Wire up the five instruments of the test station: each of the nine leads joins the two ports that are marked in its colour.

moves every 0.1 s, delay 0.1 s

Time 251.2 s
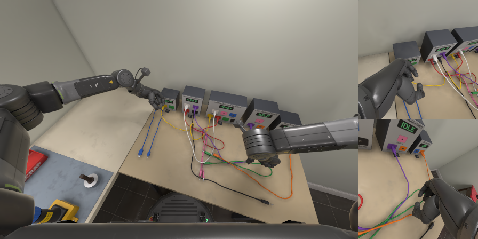C552 R576632297498599488594505532005t517532606i518562608m506543574r490540566l479539560e621548281 L477618358550574455470465411008t518470607i518436608m507456575r490460566l479461559e396557299 E500550

R490499509501496500500 L482499496501496500500 B500500482
R490499510501496500500 L481498495500496500500 B500500480
R490499510500496500500 L481499494500496500500 B500501479
R489499511500495500500 L480499494500496500500 B500501477
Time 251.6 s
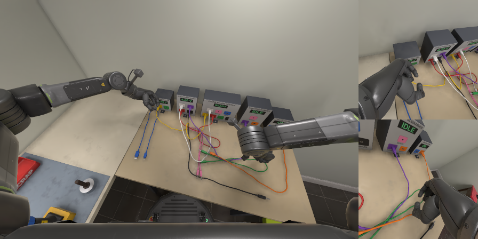C552 R572632301499599489592505538005t517532606i518562608m506543574r490540566l479539560e617548285 L469618357553574459476466409008t518470607i518436608m507456575r490460566l479461559e390556295 E500550

R487499511500495500500 L479499493500495500500 B500501477
R487499511500495500500 L479499493500495500500 B500501476
R488499510500495500500 L480499492500496500500 B500501476
R488499510500495500500 L479499492500496500500 B500500476
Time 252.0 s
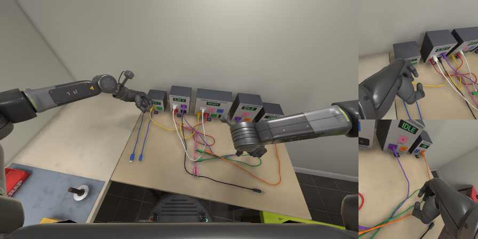C552 R568632306500599488590505544005t517532606i518562608m506543574r490540566l479539560e614548290 L462618355555574462482466408008t518470607i518436608m507456575r490460566l479461559e385556289 E500550

R488499510500495500500 L480499492500495500500e486495484 B500500477
R488499510501496500500 L481499492500495500500e488494486 B500501478
R488499509501496500500 L482498492500496500500 B500501478
R488499508500496500500 L483499492500496500500 B500501480
